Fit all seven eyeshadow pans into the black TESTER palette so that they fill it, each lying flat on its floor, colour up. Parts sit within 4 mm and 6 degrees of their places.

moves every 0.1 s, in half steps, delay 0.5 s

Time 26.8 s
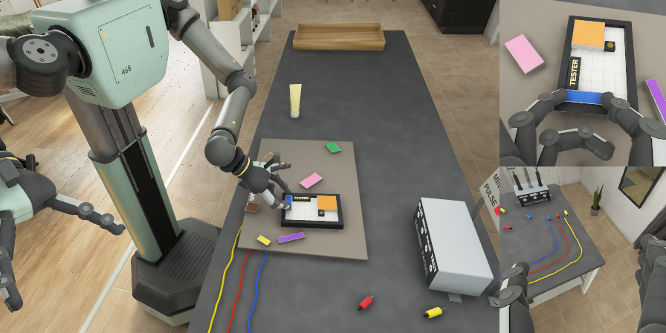C541 R429592315563555446442487420126t500425645i523574647m500574647r477574647e313535375 L513664405571571495492501400040t500533645i523396628m500475649r477522598e484624496

hold
L498494502
L500488506
L509482516500496500500
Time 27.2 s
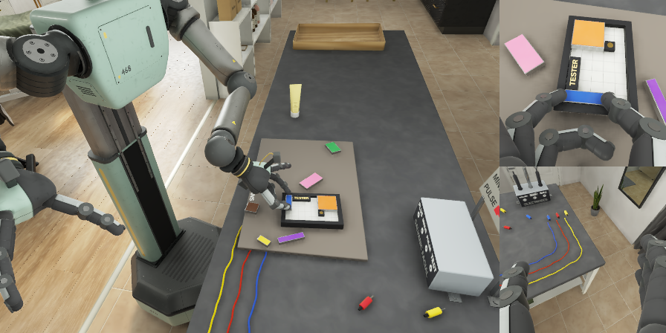C541 R429592314563555446442487420126t500425645i523574647m500574647r477574647e313535375 L513664405571571495492501400040t500531645i523396628m500473647r477522598e484624496

L518482531500494498500
L531488550500492496500
L542496570500488496500
L551498581500484496500
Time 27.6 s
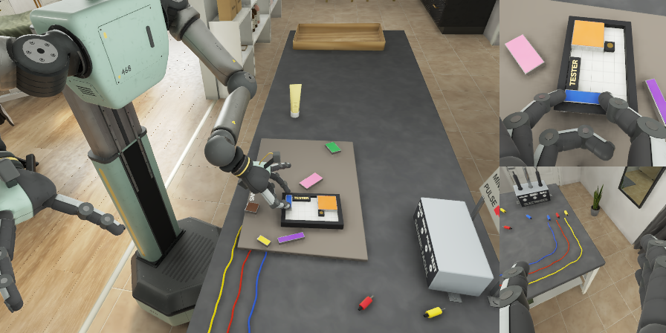C541 R429592314563555446442487420126t500425645i523574647m500574647r477574647e313535375 L513663405571571495492501400038t500528645i523396628m500472647r477522598e484624496

L553498585500482494500
L553498587500482494500
L551498585500484494500
L553500587502484494500
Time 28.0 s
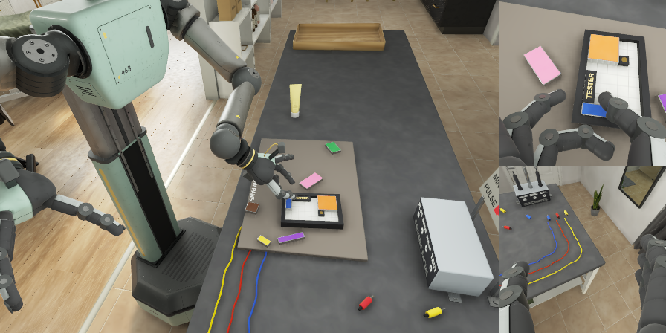C541 R429592314563555446442487420126t500425645i523574647m500574647r477574647e313535375 L519660413572569499497501400038t500528645i523396628m500472647r477522598e488623500

L553500585502484496500
L553498585502482496500
L553498585502482494500
L553500583502484494500
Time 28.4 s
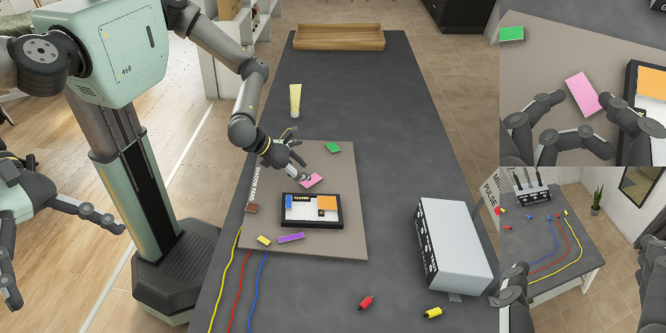C541 R429592315563555446442487420126t500425645i523574647m500574647r477574647e313535375 L530660431574567508510500401038t500528645i523396628m500472647r477522598e495620512

L551504581502486496500
L540512566500488496500
L529516550500490496500
L516516529
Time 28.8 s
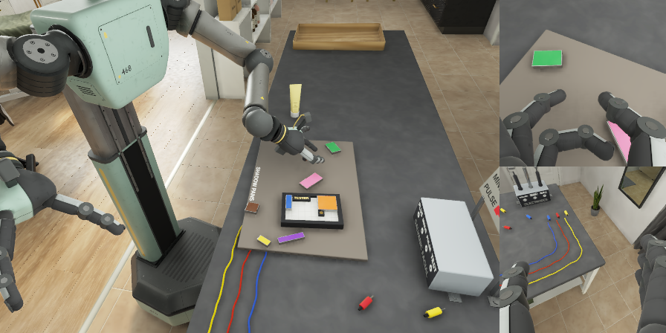C541 R429592315563555446442487420126t500425645i523574647m500574647r477574647e313535375 L544660451575563519524501403038t500528645i523396628m500472647r477522598e500617528

L507510512
L500504504
L498500504500498500500
hold
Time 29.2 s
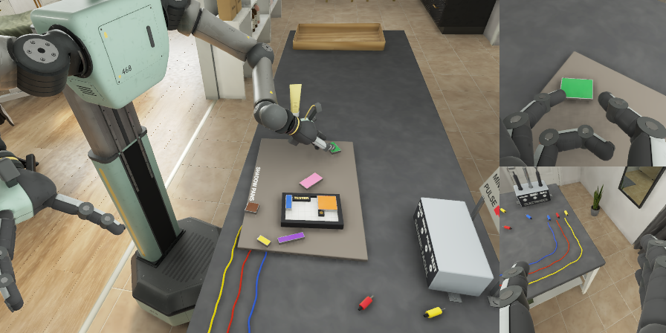C541 R429592315563555446442487420126t500425645i523574647m500574647r477574647e313535375 L553662465575561525532500405038t500528645i523396628m500472647r477522598e501616535

L500498502500500500500
hold
L500500502
L502504504
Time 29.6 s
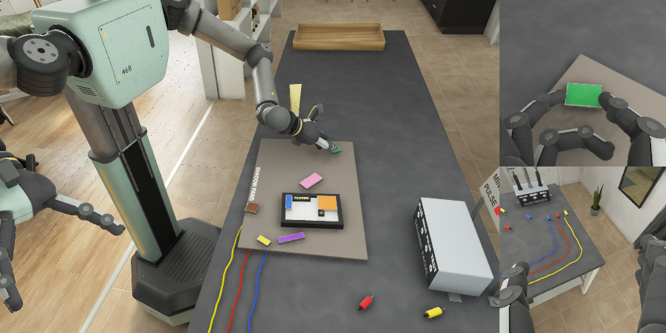C541 R429592314563555446442487420126t500425645i523574647m500574647r477574647e313535375 L554664467575561527533500406038t500528645i523396628m500472647r477522598e500617537

L506508506
L508512506
L506512504
L504510504e497504488
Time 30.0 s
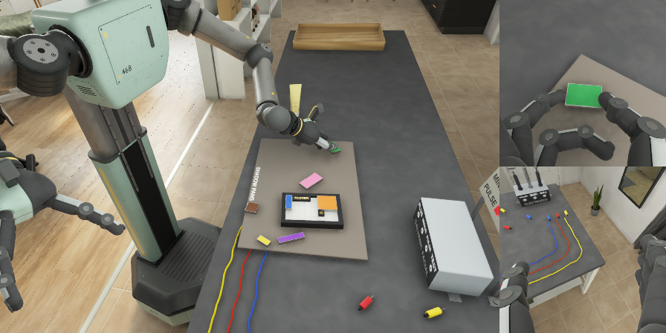C541 R429592314563555446442487420126t500425645i523574647m500574647r477574647e313535375 L555664467575561527534501406038t500528645i523396628m500472647r477522598e500617537

L502508504
hold
L498502504
hold
